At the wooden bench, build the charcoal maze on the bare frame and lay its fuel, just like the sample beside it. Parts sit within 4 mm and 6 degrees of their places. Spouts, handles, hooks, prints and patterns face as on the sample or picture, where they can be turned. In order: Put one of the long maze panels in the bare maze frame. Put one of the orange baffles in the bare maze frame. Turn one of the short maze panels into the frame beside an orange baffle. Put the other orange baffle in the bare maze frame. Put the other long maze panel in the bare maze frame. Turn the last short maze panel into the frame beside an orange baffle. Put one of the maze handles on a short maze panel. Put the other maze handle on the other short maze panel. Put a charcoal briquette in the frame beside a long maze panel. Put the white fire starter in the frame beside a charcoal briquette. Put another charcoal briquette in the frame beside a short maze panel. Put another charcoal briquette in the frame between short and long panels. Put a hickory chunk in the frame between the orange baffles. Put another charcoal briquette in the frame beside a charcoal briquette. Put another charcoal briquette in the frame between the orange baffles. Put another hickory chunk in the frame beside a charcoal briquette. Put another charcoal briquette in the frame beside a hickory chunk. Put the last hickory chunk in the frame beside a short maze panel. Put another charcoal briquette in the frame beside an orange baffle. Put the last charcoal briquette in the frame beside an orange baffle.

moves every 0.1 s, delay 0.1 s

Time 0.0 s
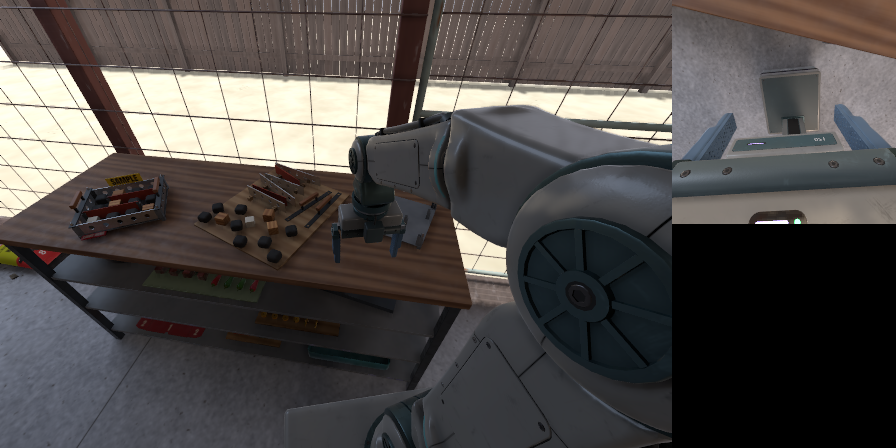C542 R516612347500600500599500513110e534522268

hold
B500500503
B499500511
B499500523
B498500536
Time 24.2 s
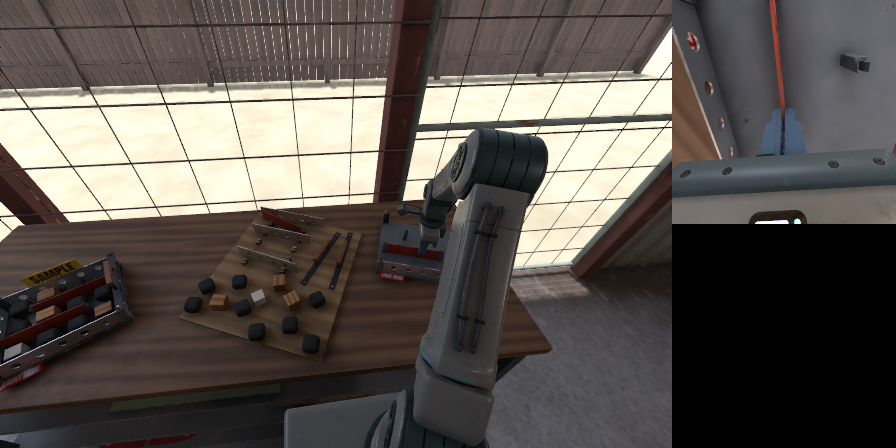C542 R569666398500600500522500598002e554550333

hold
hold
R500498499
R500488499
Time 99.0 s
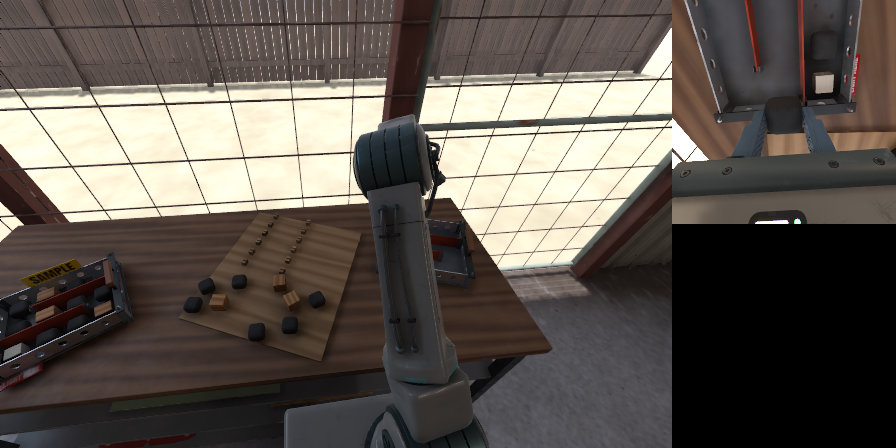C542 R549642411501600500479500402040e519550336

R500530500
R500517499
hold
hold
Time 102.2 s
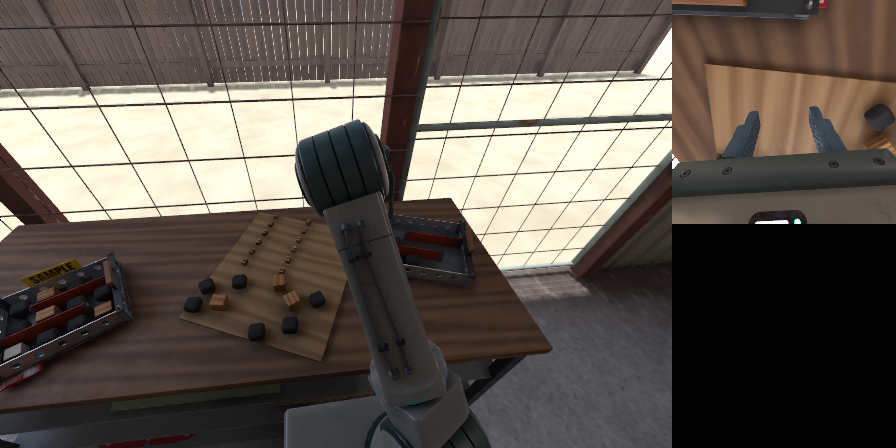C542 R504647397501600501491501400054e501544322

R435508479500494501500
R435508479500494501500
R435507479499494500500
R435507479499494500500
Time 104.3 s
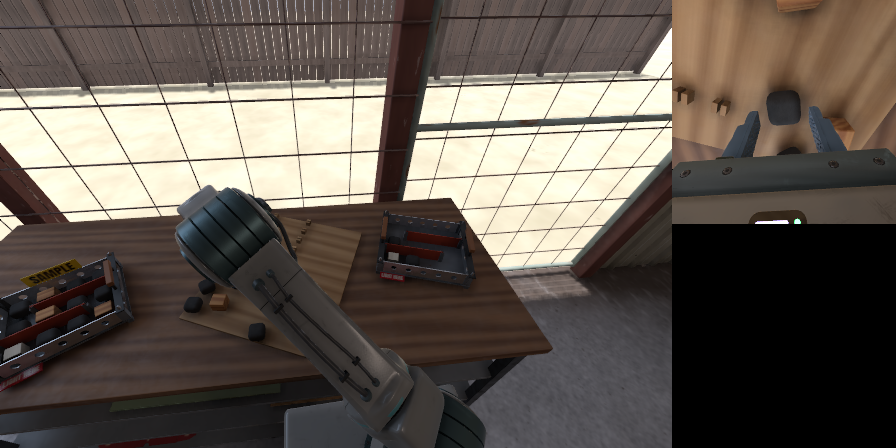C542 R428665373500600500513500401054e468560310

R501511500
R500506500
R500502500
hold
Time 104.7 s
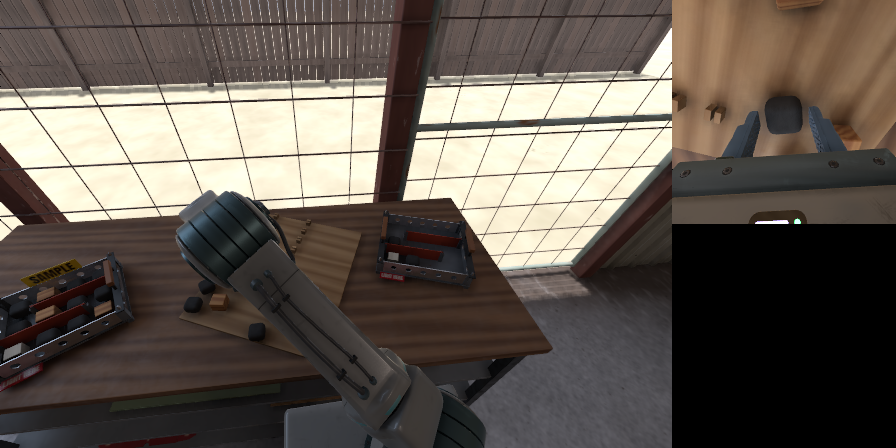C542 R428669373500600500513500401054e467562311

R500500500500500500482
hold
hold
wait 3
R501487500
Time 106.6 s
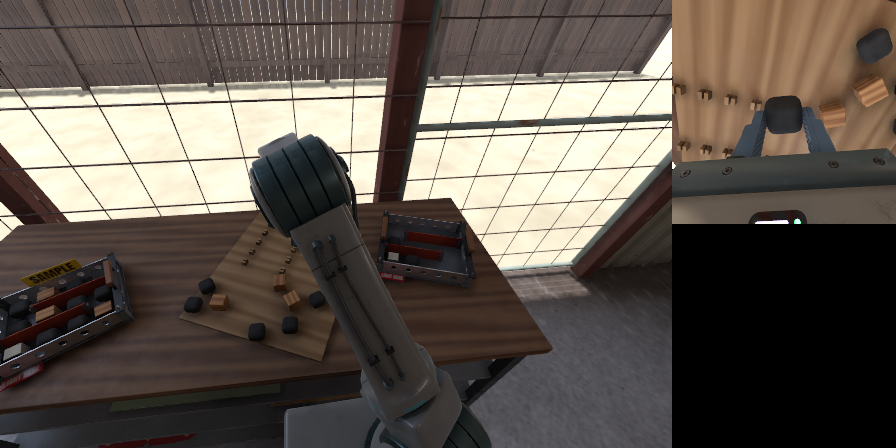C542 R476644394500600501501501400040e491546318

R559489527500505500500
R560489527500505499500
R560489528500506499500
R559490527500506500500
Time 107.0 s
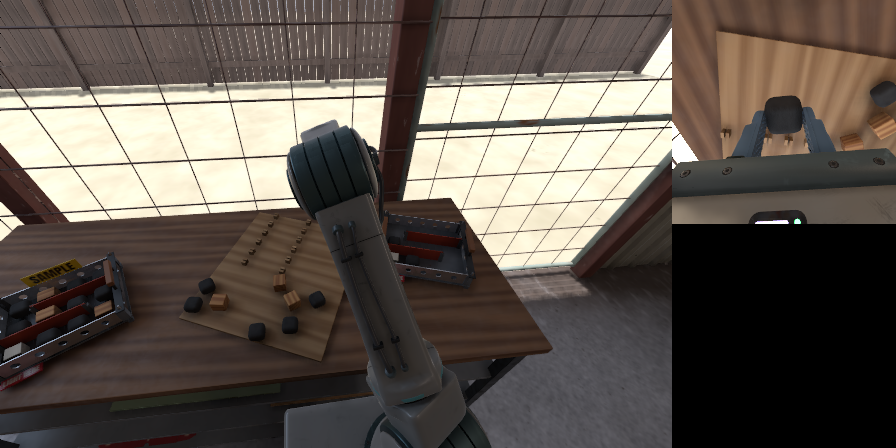C542 R501639406501600500493500400040e500547325

R559490527500505500500
R560490527500505500500
R560491527501505500500
R558495527501505500500
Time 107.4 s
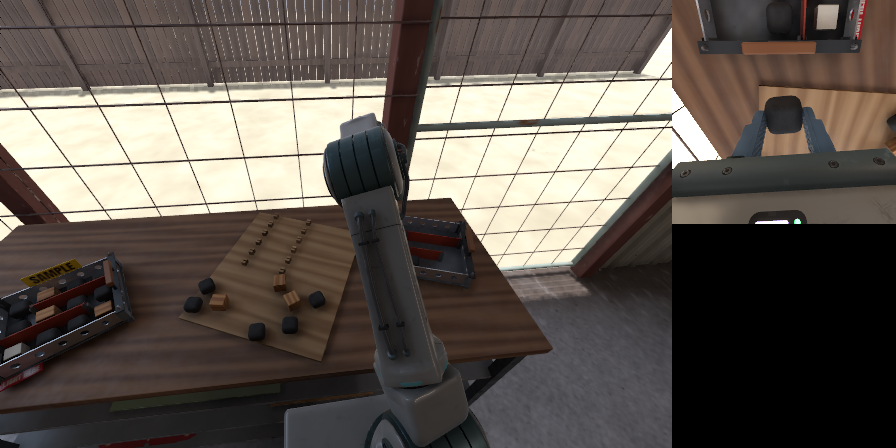C542 R526635417501600500485500401040e511552335

R555501525500504500500
R544511520500503500500
R531520514
R516531507
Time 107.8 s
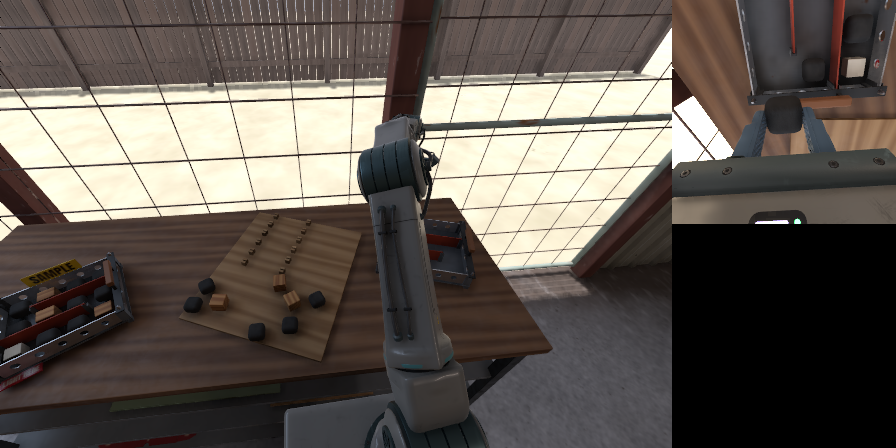C542 R549635427500600500479500402040e523561345

R506538503
R501537500
R500529499
R500516499500501500500
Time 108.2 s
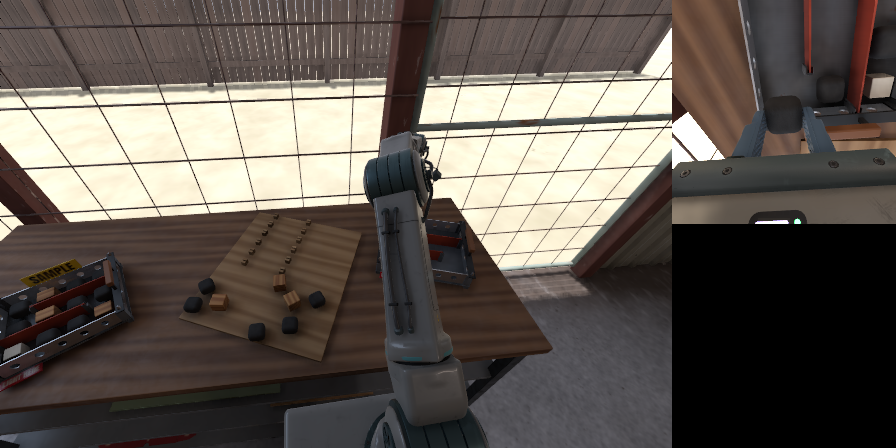C542 R553650429501600500479500402040e525567350

hold
hold
hold
R500500500
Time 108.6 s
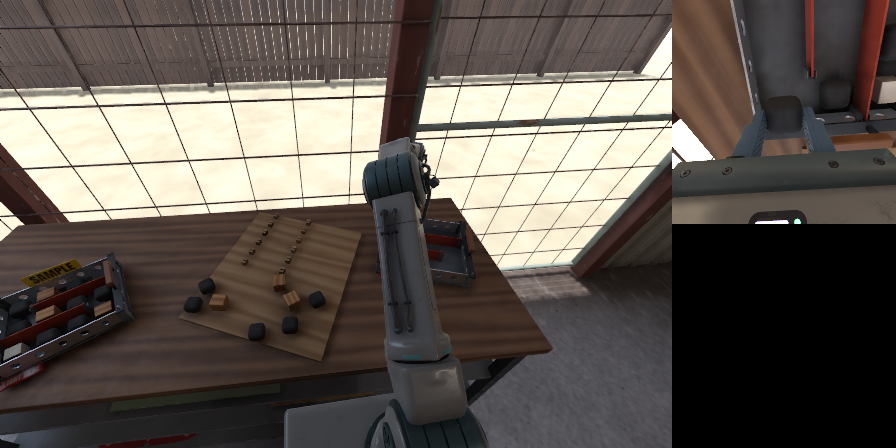C542 R553654429501600500478500402040e525568351

R500502500
R500512500
R500522500
R500526500
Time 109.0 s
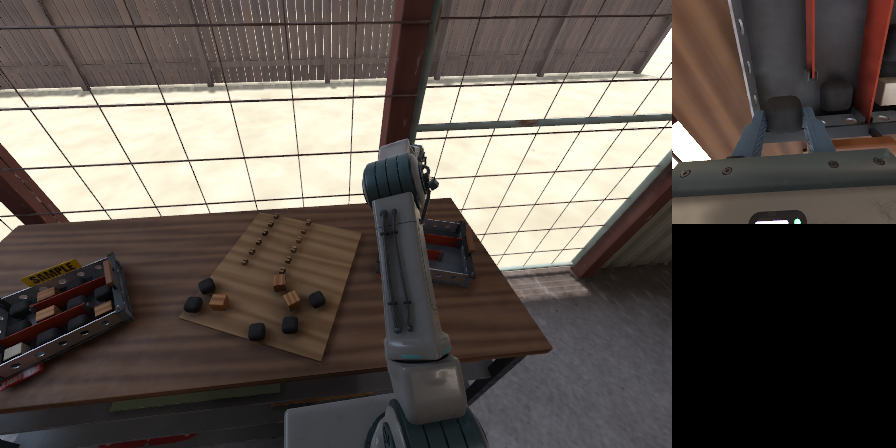C542 R553657430501600500478500402040e525569351

R500524499
R500518499
R500513500
hold
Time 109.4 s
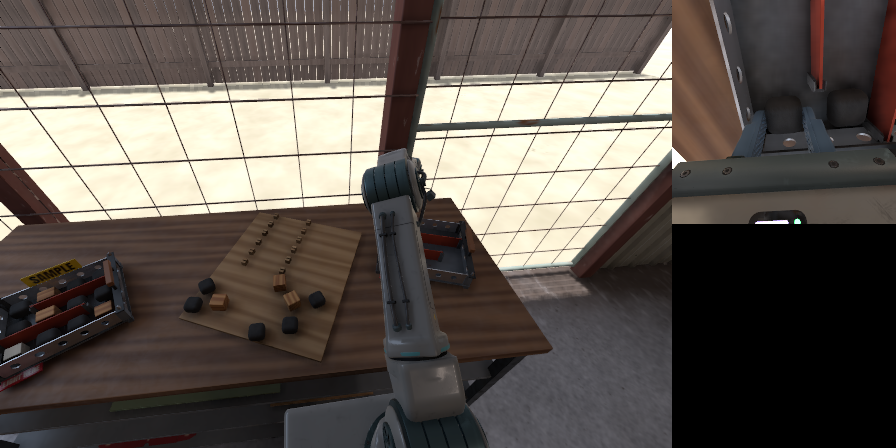C542 R553666429501600500478500402040e525573353

R500502500
hold
hold
R500501500500500500510
R500501500500500500505
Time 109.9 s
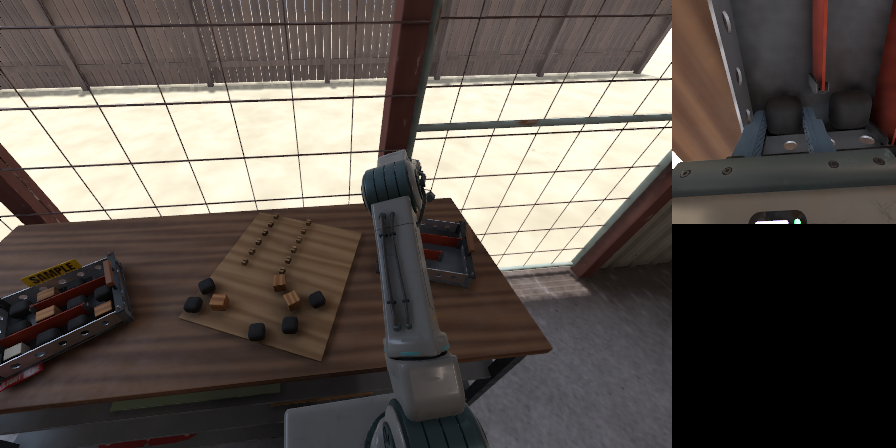C542 R553667430501600500478500402043e525574354

hold
hold
R500492500
R500479500
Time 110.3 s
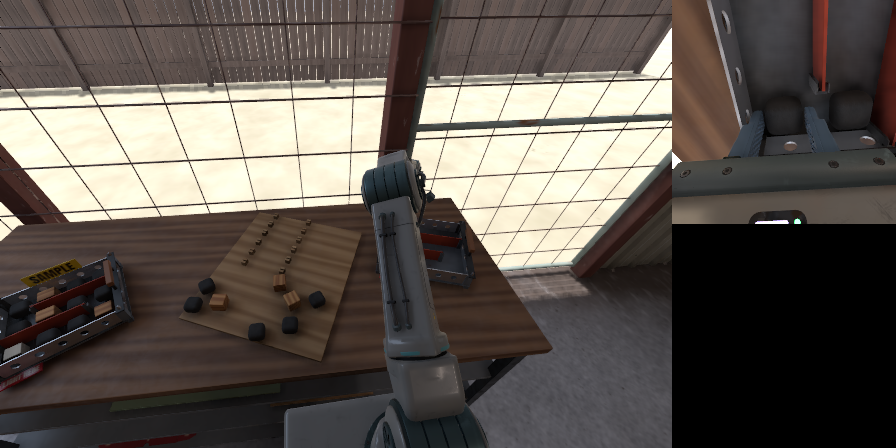C542 R553667429501600500478500402045e525574354

R500465500
R499457499
R493459495
R483467489500499500500
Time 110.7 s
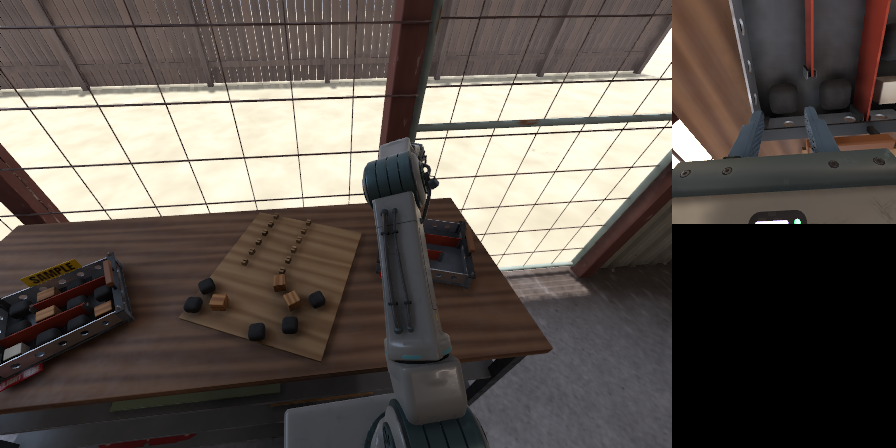C542 R553652429501600500478500402045e525568351

R469478481500497500507e477475480
R455488473500495500500
R446496467500494500500
R443502465500493500500
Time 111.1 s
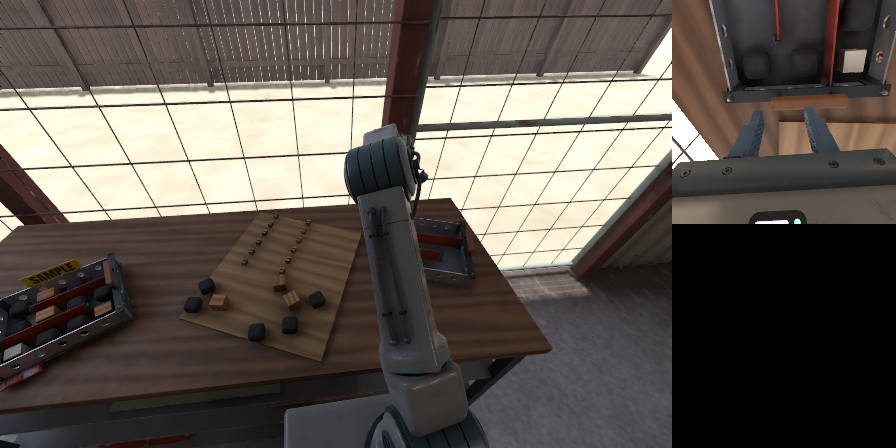C542 R538645420500600501483501401045e517558342

R442506465499492500500
R442508465499492500500
R442508464500493500500
R443508464500493500500
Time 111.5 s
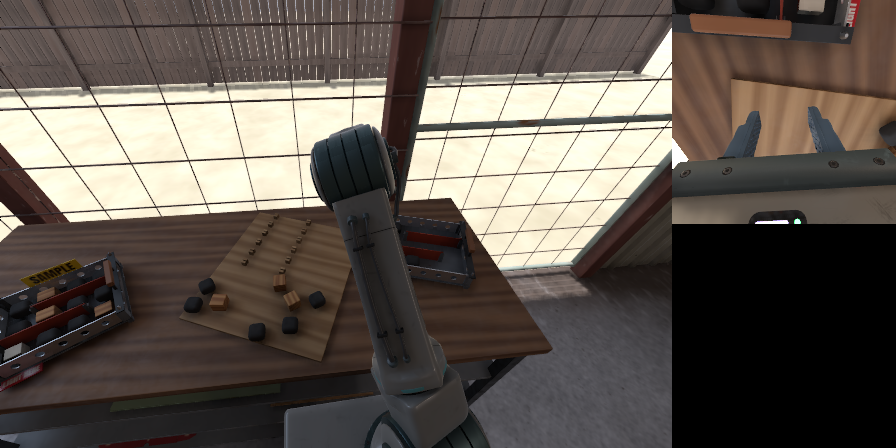C542 R513647405500600501495501400052e505548329

R443508464499492500500
R443508465499492500500
R442507465500492500500
R442508464500492500500
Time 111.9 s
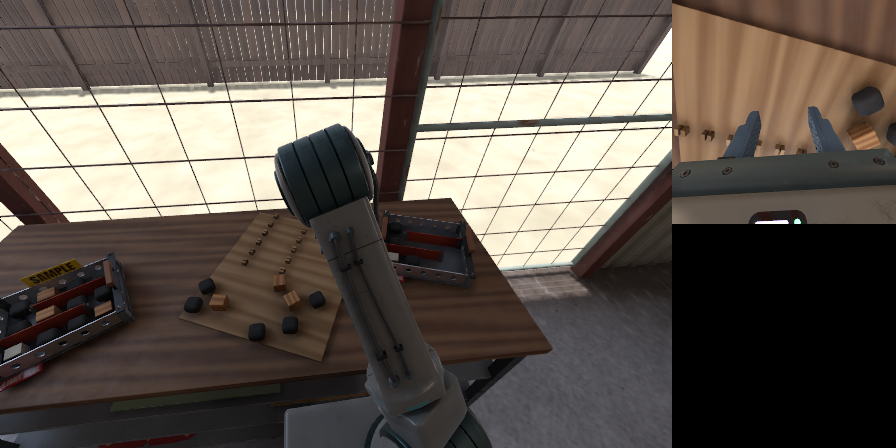C542 R489651390501600500506500400052e496544318

R445509465500493500500
R448510468500494500500
R457511473500496500500
R468512481499497501500
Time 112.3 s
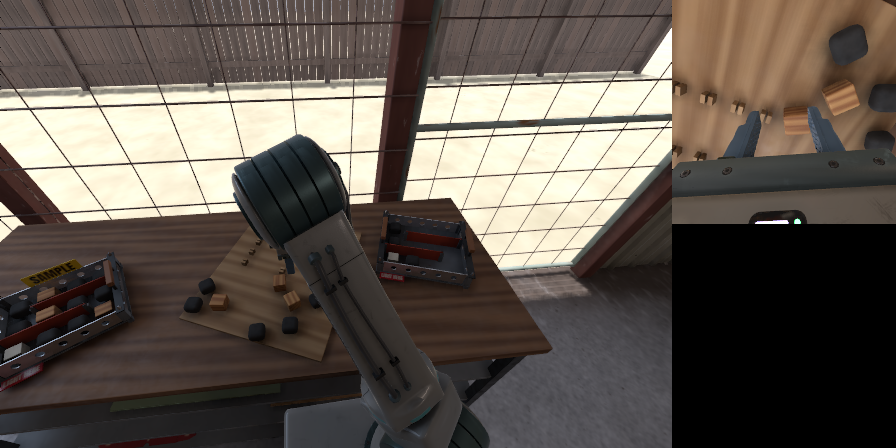C542 R466655376501600501516501401052e488543310

R481509489
R492504496500500500500
R499501499
hold
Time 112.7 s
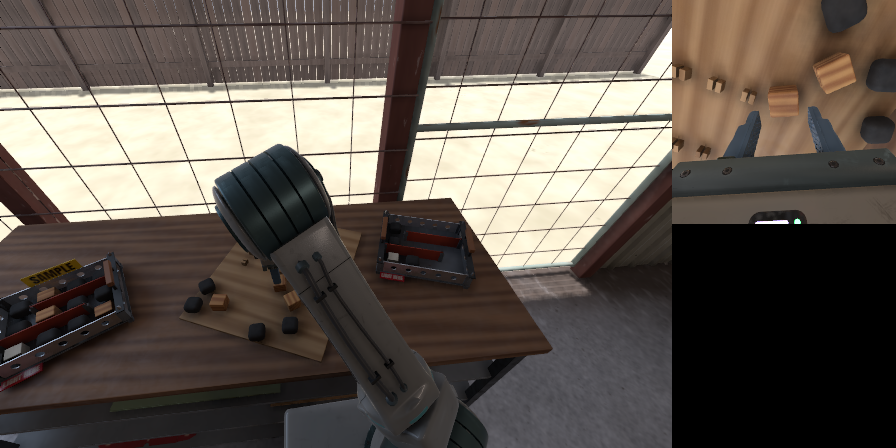C542 R459658372501600501517500402052e483545308

hold
hold
R500509500
R500518500
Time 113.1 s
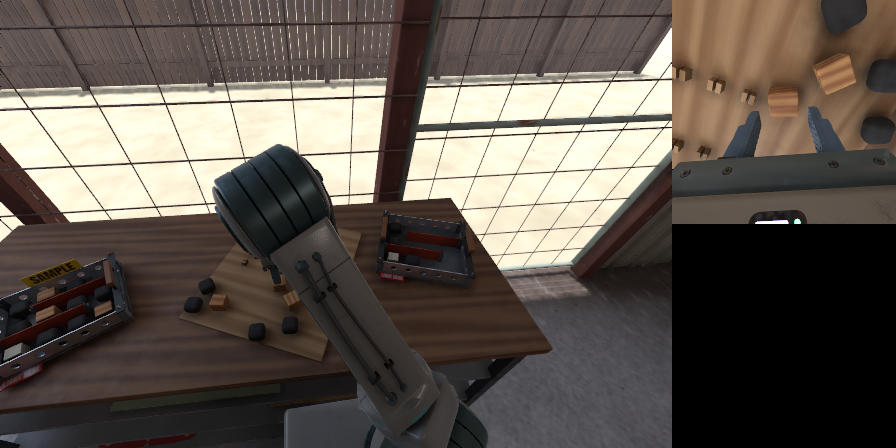C542 R459658372501600501517501402052e483545308

R500522501
R501519500
R501515499
R500511500
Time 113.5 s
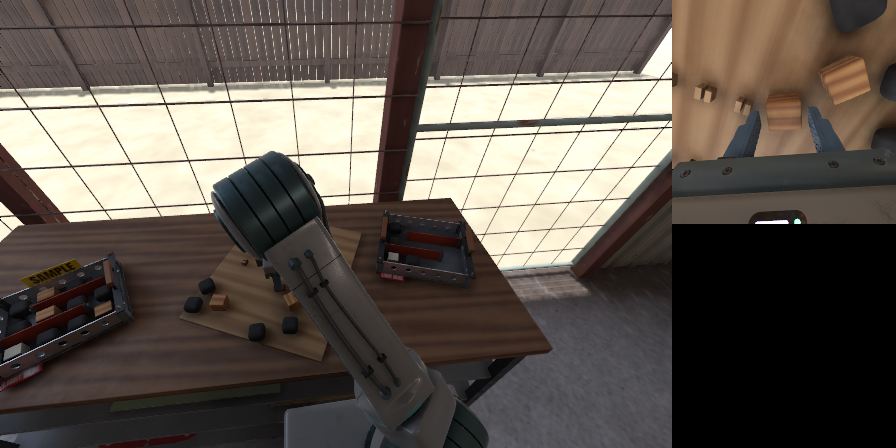C542 R459666372501600500517500402052e481548311

R500506500
hold
hold
R500500500500500501483
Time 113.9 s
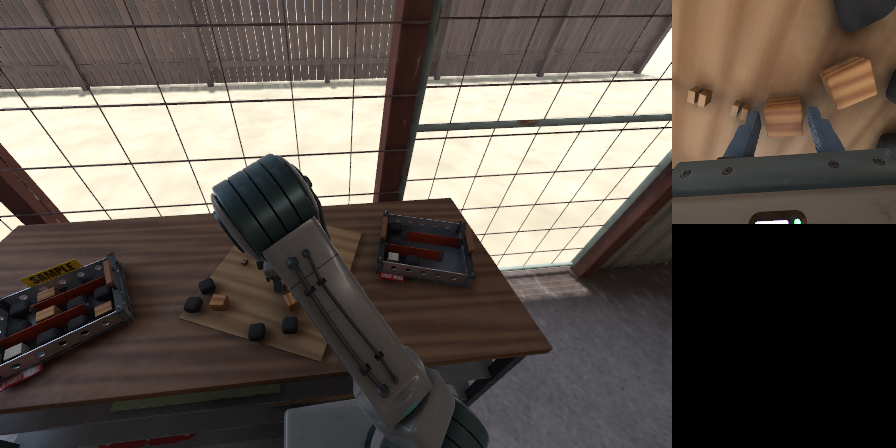C542 R459669372501600501517500402052e480550312

hold
hold
hold
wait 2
R500486500
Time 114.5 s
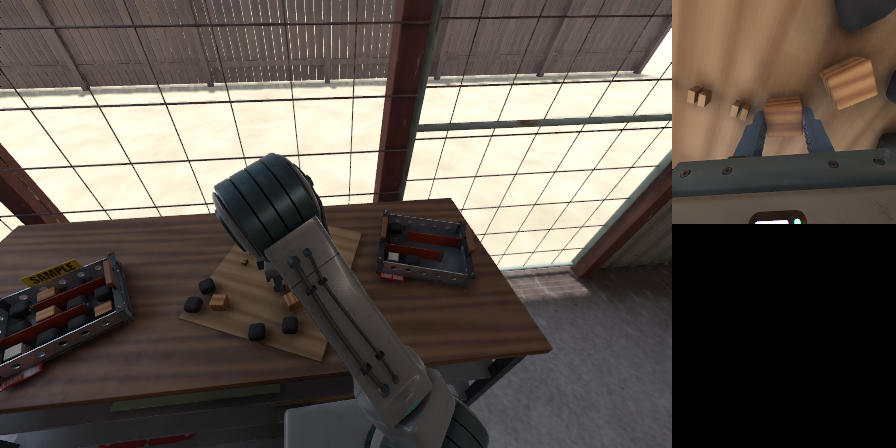C542 R459669372500600501517501402038e480550312

R502473501
R509465503
R518466506500498499500
R533471512500492499500
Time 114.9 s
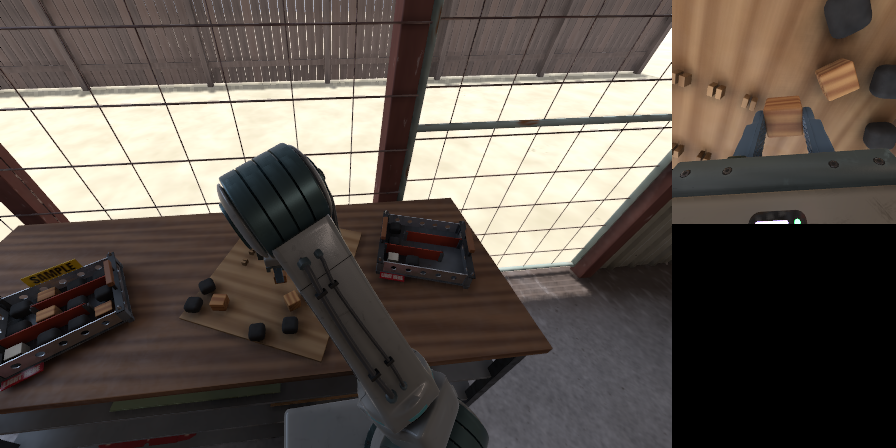C542 R461658373500600501518501402038e484545309

R548477517500486500500
R558485520499482500500
R561490521499480500500
R562493522500479500500
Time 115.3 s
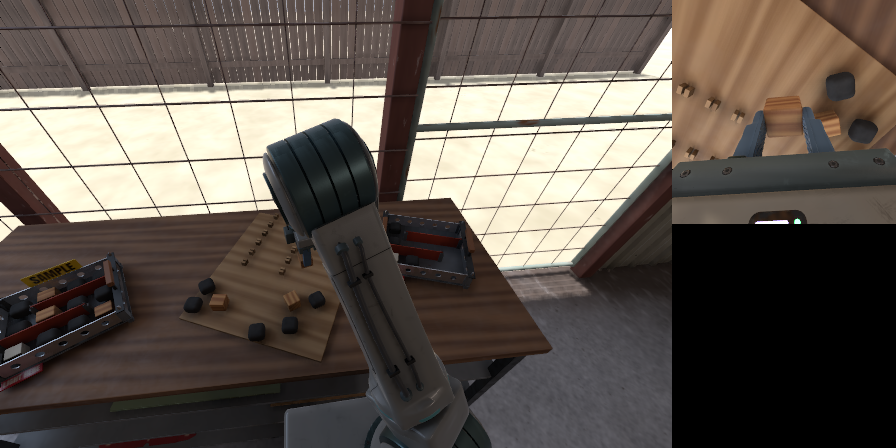C542 R482649380500600500538500408038e495539310

R562494522500479500500
R563495522500478499500
R562495521500478499500
R562495522500478500500
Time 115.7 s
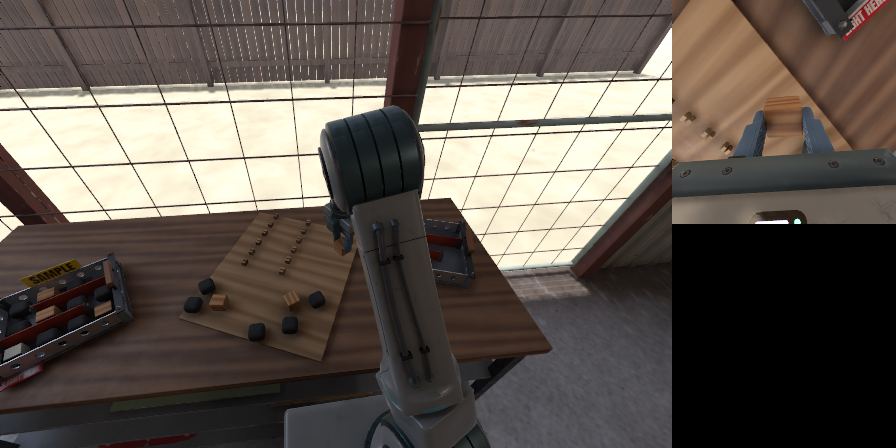C542 R508647389501600500565500424038e508538316

R563495522500479500500
R563495522500479500500e526508517
R562496521500478500500
R562498521500478500500
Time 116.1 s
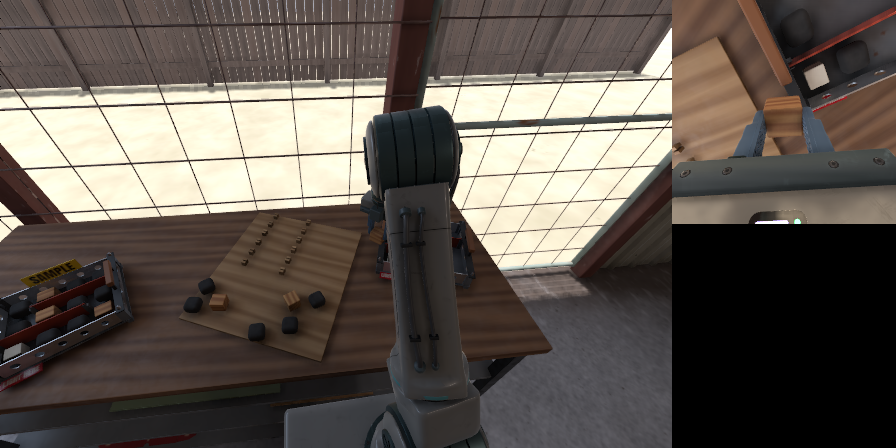C542 R535644398500600500586500448038e521540324

R561502521500479500500
R554510519500483500500
R543517515500487500500
R527522509501493499500
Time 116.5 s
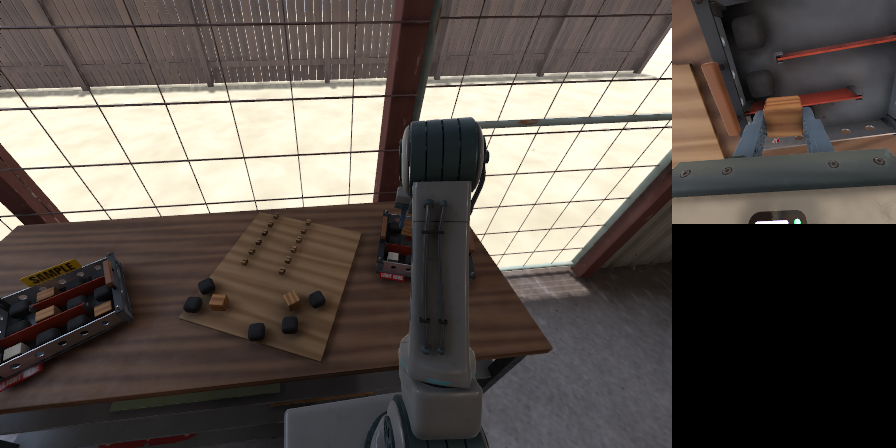C542 R559647406500600499596500474038e533546332

R513522504501497499500
R503514501
hold
R500500500
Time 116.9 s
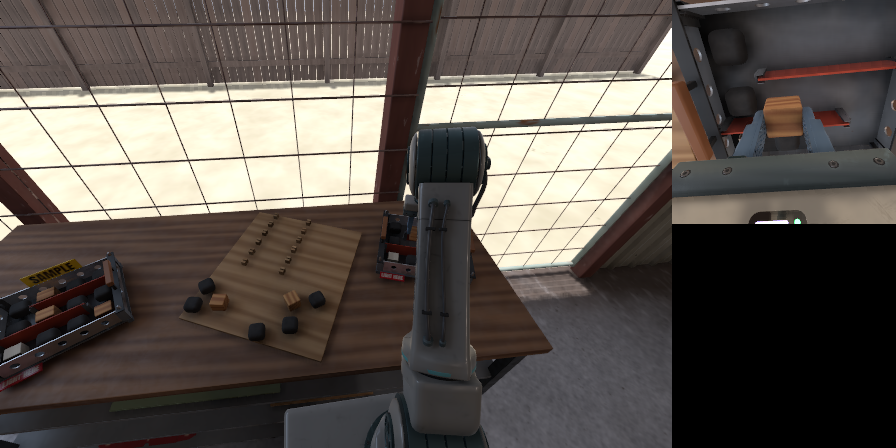C542 R565654408501600500598499478038e538551337

hold
R500502500
R500512500
R500522500
R500525500
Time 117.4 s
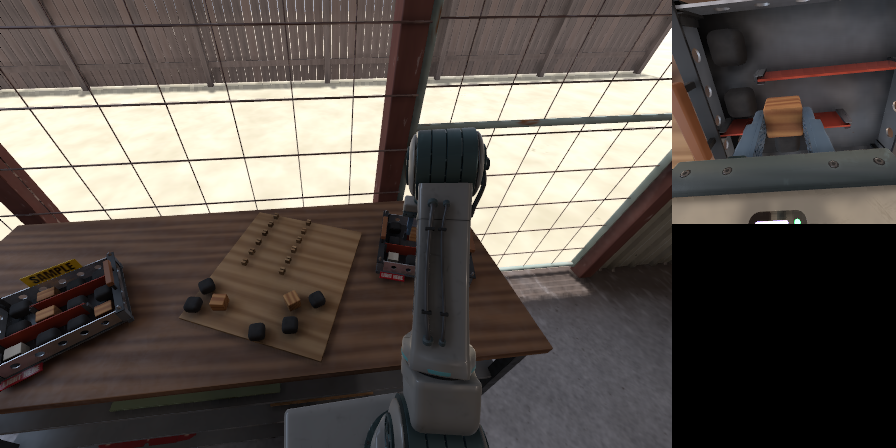C542 R565656408501600500598499478038e538552338

R499523500
R499518499500500501500
R500513500
R500506500
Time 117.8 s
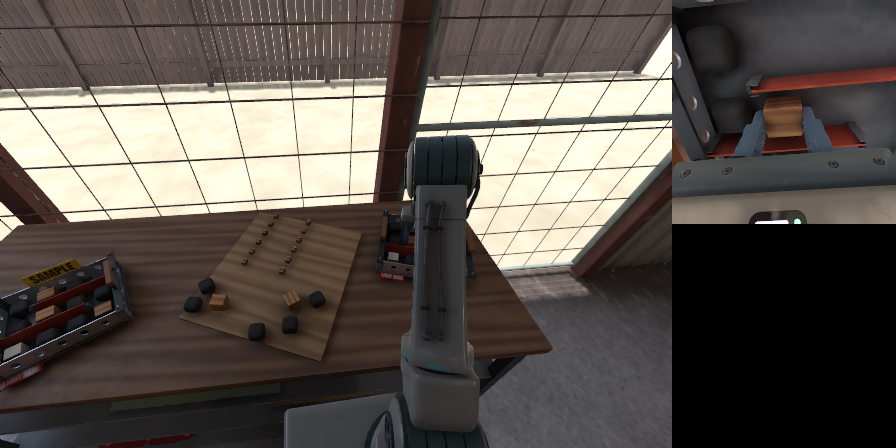C542 R565666408501600500598499478038e539556342

hold
hold
hold
R500500500500500500510
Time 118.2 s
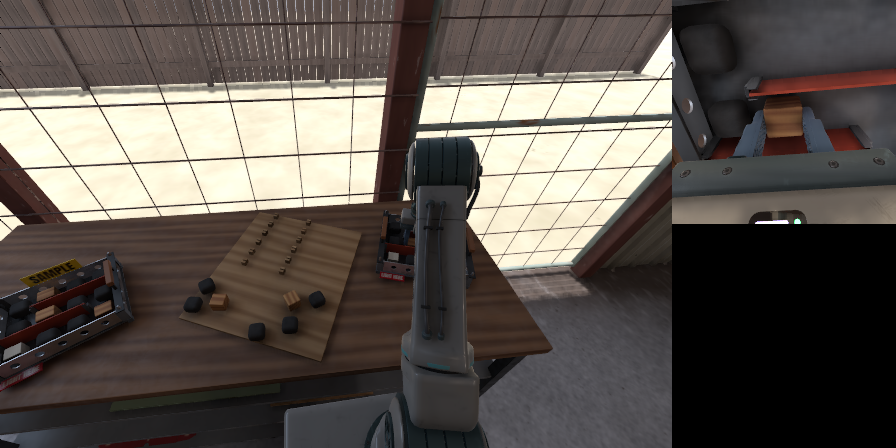C542 R565667408500600500598500478038e539557343

R500500500500500500505
hold
hold
R500498500
R500487500
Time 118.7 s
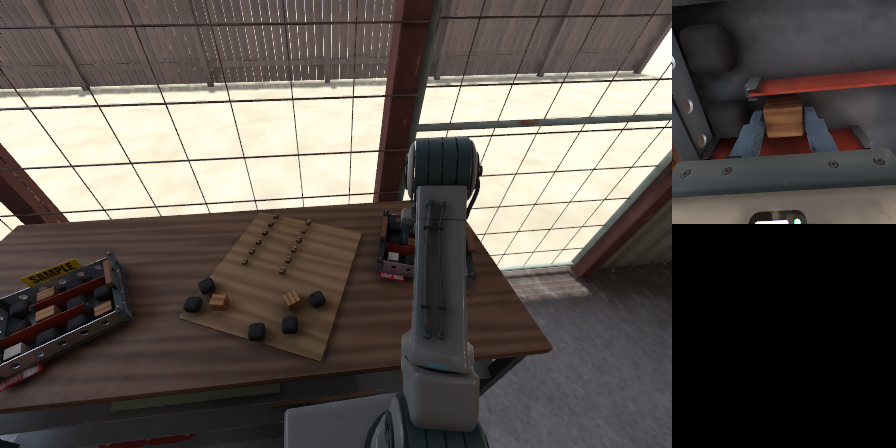C542 R565667408500600500598500478043e539557343

R500474500
R498465498
R494464496
R483469489500499500500
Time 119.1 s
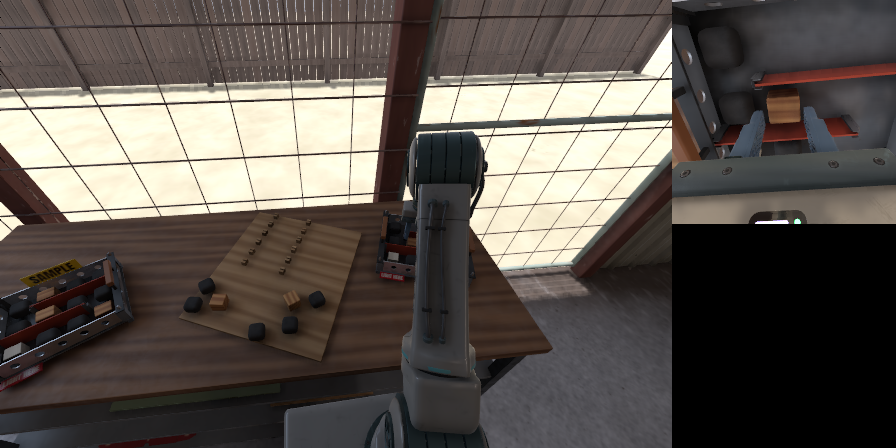C542 R564658408500600500598500478043e538552339

R471477481500498500511
R458486473500497500500
R450493468500496500500
R446499466499495500500
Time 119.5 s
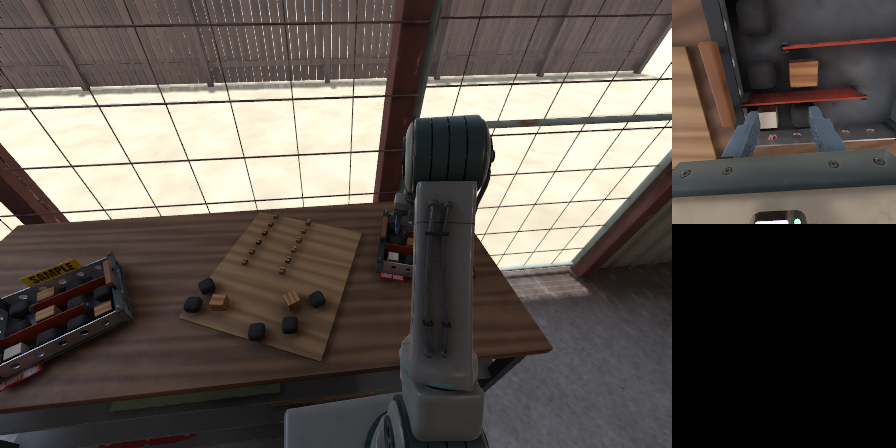C542 R553648400500600500598500481054e533543329

R446502465499495500500
R446505465500495500500
R446505465500495500500
R445504465500494500500
